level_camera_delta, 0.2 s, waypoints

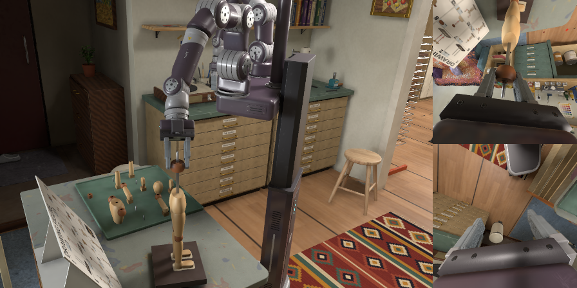R 26 440 1835, 0 100 0, -38 0 -92, 94. L -88 437 890, 8 79 -61, 99 0 13, 40. Base. Camera 799, 2 39 92, 100 -4 0

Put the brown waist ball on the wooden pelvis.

R500500500 L500536500500500500495 B500500500
